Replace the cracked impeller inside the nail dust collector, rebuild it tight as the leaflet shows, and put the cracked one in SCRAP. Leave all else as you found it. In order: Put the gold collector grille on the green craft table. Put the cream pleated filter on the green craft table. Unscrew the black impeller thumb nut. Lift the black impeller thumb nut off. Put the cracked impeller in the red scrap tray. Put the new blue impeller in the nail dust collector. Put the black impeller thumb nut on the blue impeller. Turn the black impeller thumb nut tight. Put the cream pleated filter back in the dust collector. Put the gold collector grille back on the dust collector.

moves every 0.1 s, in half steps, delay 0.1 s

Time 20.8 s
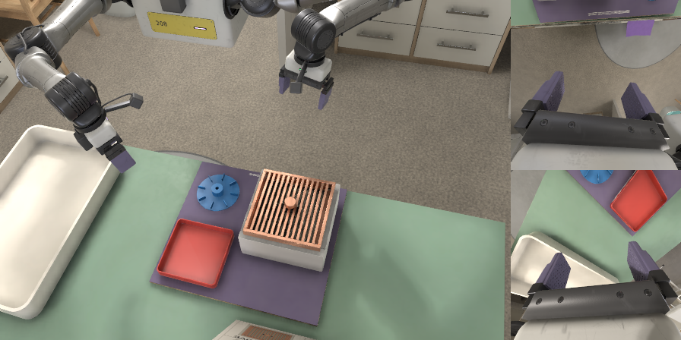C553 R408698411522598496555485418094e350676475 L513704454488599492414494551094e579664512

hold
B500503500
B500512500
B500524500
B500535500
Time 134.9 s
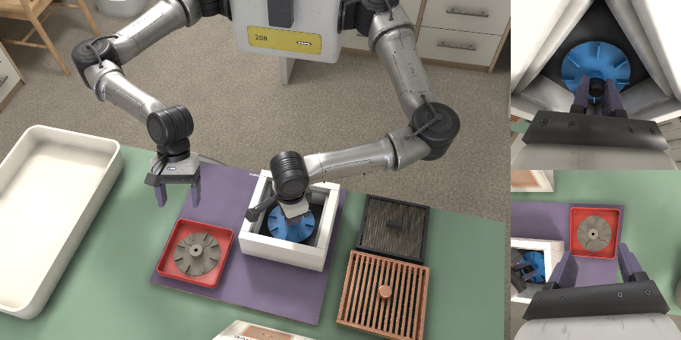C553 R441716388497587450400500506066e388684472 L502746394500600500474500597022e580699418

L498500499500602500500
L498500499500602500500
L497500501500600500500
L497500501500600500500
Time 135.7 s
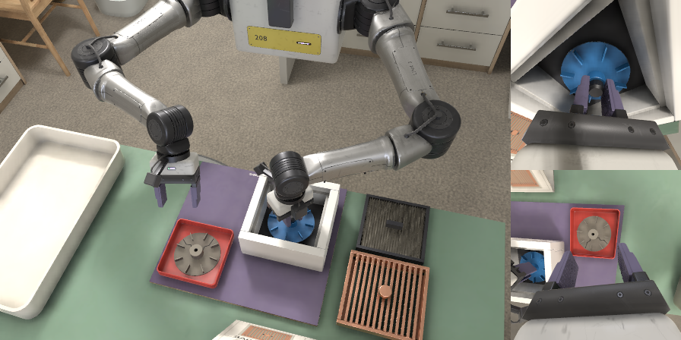C553 R440715388497587450400500506066e388684472 L502746394500600500587500550023e580697418

hold
L499500502500538500500e503488499
L499500502500576500500
L499500502500580500500
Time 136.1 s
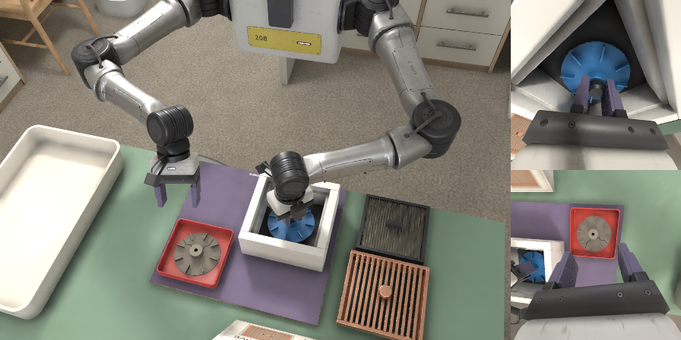C553 R440716388497587450400500506066e388684472 L502746394500600500592500539023e580696418

L499500502500570500500
L500500500500558500500
L500500500500546500500
L500500500500528500500
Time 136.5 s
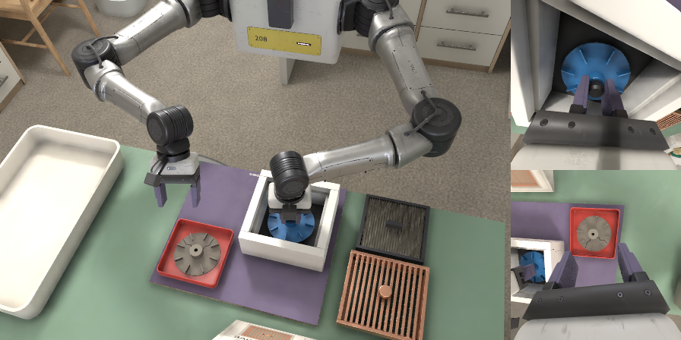C553 R440715388497587450400500506066e388684472 L502746394500600500599500489024e580695417

hold
hold
hold
hold
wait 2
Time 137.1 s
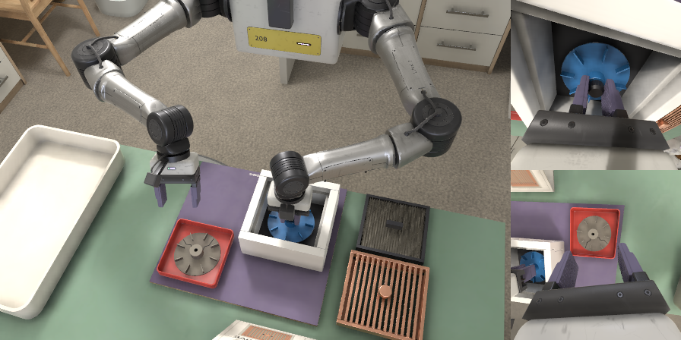C553 R440716388497587450400500506066e388684472 L502746394500600500597500477024e580695417

hold
L500502500500502500515
hold
hold
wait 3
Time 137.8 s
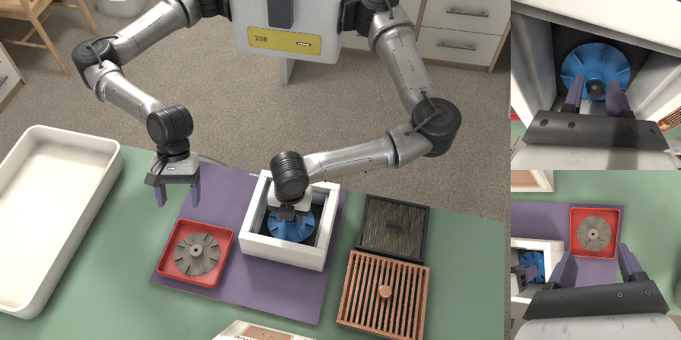C553 R440716388497587450400500506066e388684472 L502746394500600500597500477039e580695417

L500498500500474500500
L500498500500430500500
L500500500500402500500
L500500500500392500500
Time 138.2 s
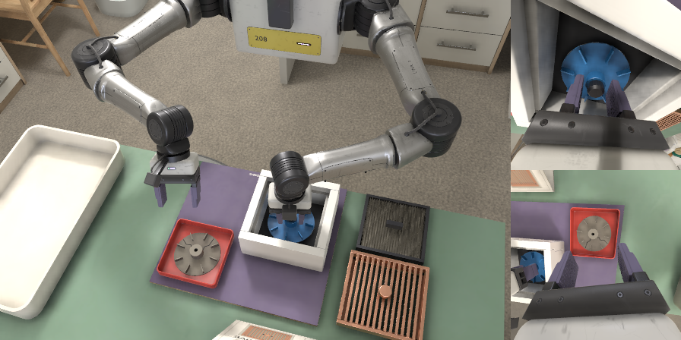C553 R440715388497587450400500506066e388684472 L502746394500600500600500501039e580696417

L500500500500390500500
L500502500500390500500
L500502500500392500500
L500500500500392500500
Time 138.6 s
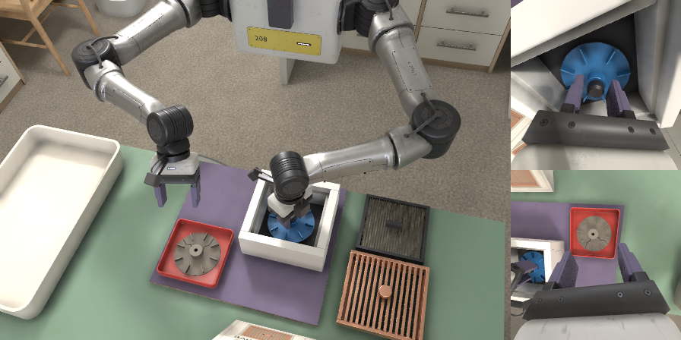C553 R440715388497587450400500506066e388684472 L502746394500600500567500575039e580697418

L500498500500390500500
L500500500500390500500
L500500500500390500500
L500500500500392500500e502498501
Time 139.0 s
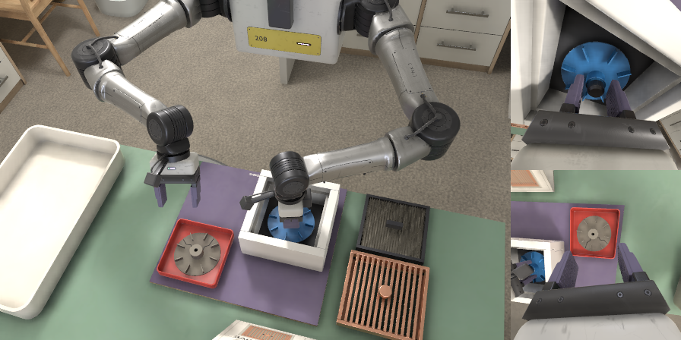C553 R440715388497587450400500506066e388684472 L502746394500600500489500599039e580699418

L500484500500416500500
L500456500500460500500
L507432498497488501527
L522414498495494502500
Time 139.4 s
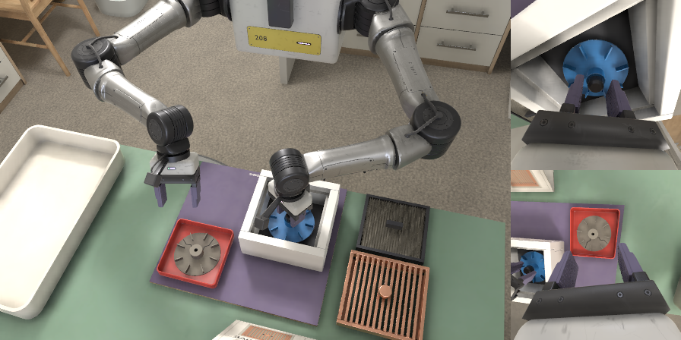C553 R440716388497587450400500506066e388684472 L502741394500600500436500577039e580697418

L548424497492488505500
L579456494486480510500
L602484491483474511500
L607496493482472513500
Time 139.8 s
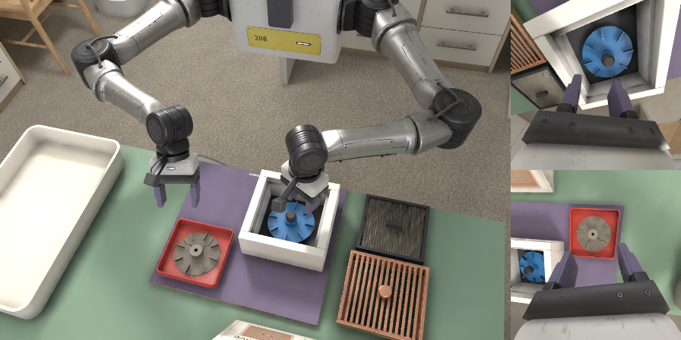C553 R440715388497587450400500506066e388684472 L512726393496600493428502570049e592691420

L605500493481472512500
L606500491481472512500
L606500491482472513500
L608500492482472513500
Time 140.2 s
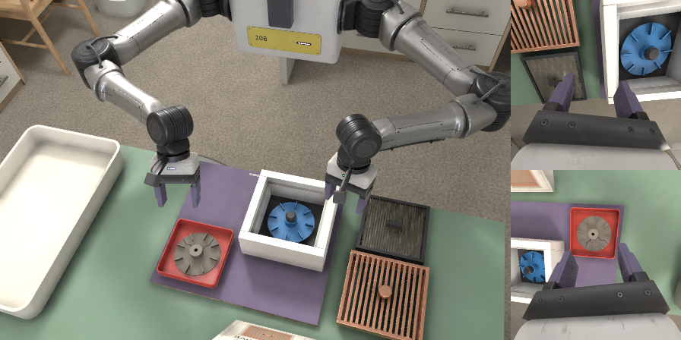C553 R440715388497587450400500506066e388684472 L536726391490597477415503552066e616692432

L604510490481474512500
L597526492481476510500
L573552493486480508500
L537580497494490504500
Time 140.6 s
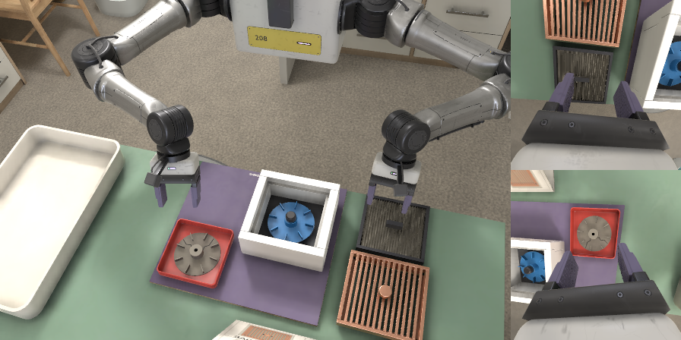C553 R441715388497587450400500506066e388684472 L559728389487591461406501533066e635692449

L511580500e508514512
L500558500e498508499
L501532498
hold
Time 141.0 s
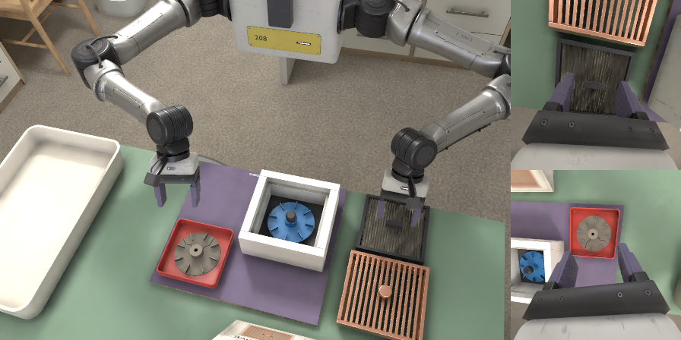C553 R440715388497587450400500506066e388684472 L564744389487590458404500529066e638695454

L500504500
hold
hold
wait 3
L500516500499498502492
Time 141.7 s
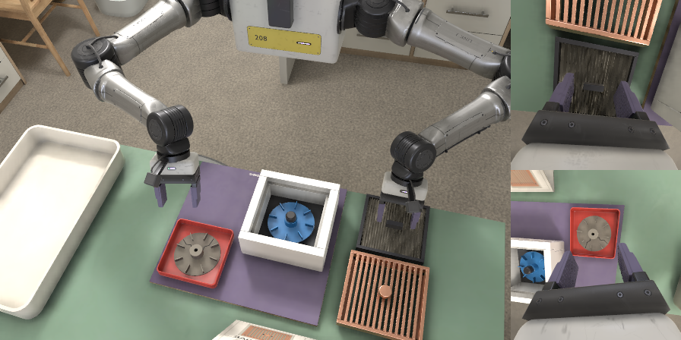C553 R440716388497587450400500506066e388684472 L564746389487590458404500529066e638696453

L502534501
L501538503
L499532502
L500518500
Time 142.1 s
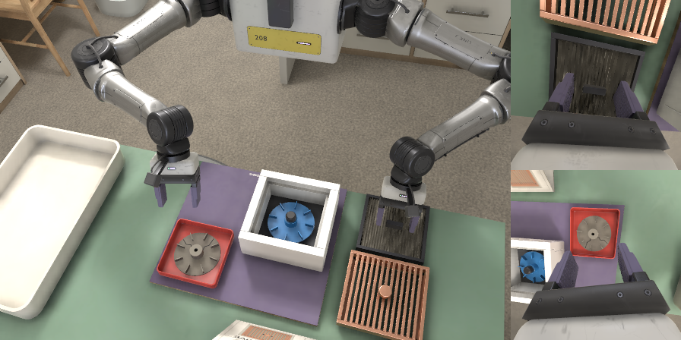C553 R440716388497587450400500506066e388684472 L564751389487590458404499528063e637697454

hold
hold
L500500500500500500460
L500500500500500500460
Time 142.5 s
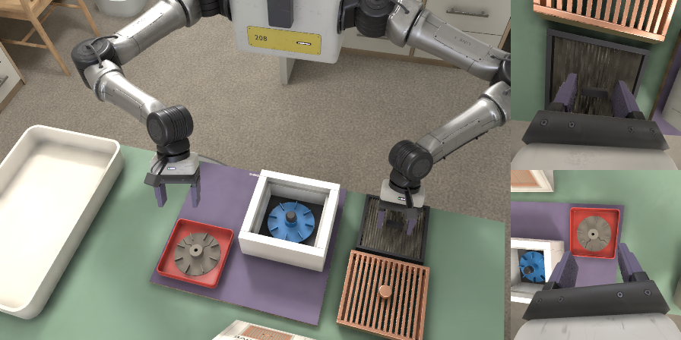C553 R440715388497587450400500506066e388684472 L564754389487590457404500528058e637698453

L500500500500500500460
L500500500500500500460
hold
hold
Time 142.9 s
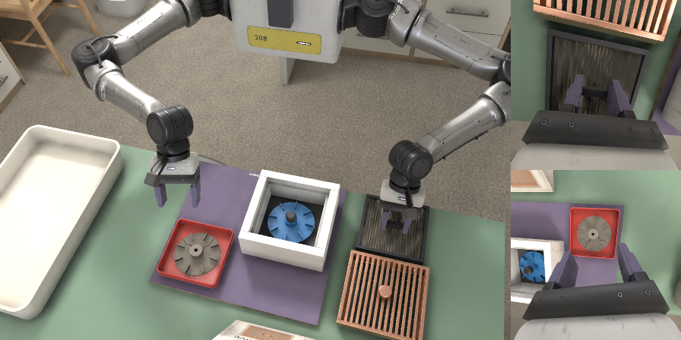C553 R440716388497587450400500506066e388684472 L564754389487590457404500528039e637698453

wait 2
L500476500
L500448500
L501420498
L498402499
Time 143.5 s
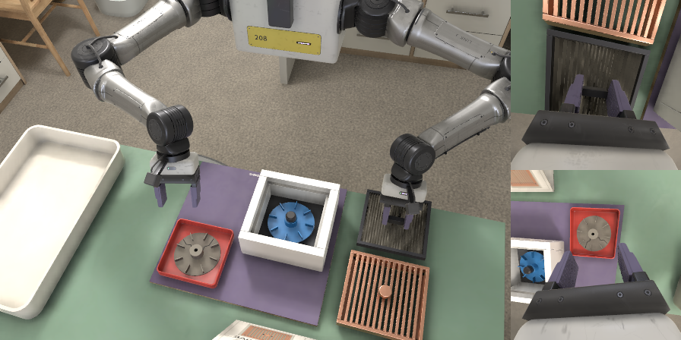C553 R440716388497587450400500506066e388684472 L564746389487590457404499528039e638697454

L490394498
L475400497e485474477
L445422498e464480454
L416448496e447490437
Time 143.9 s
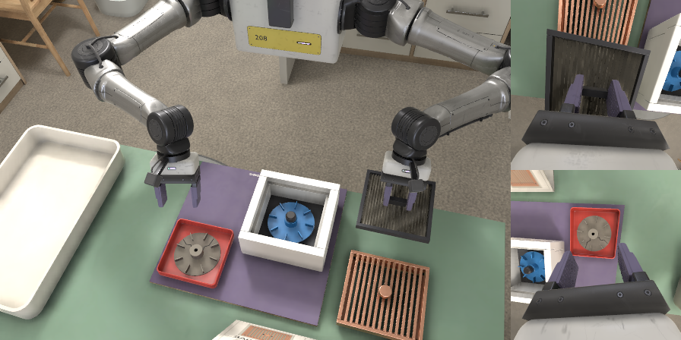C553 R441716388497587450400500506066e388684472 L560724389487589457404500528039e637691452

L399474496500498500500e429500426
L393492496e421504427
L392500498e415508431
L392500498e413500437
